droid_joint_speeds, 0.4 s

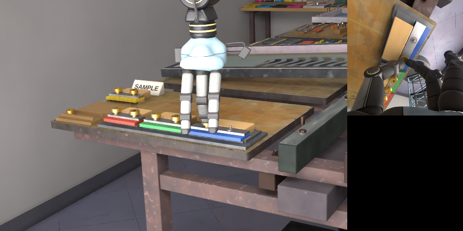R joints -26 39 -41 114 38 40 78, 647 -67 61, 0 -2 -100, -44 -90 2, 3, tips 0 -14 173, 30 105 172, 0 12 175, -30 95 176. Torso joints 589. Base. Camera 295 -1281 431, 21 94 -28, 97 -24 -6

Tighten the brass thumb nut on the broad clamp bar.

[-0.05, 0.04, -0.07, -0.02, 0.05, 0.06, 0.27, 1.00, 0.000, 0.000, 0.000, 0.000, -0.019, 0.008, 0.000, 0.000, 0.000, 0.000, 0.000, 0.000, 0.000, 0.000, 0.000, 0.000]
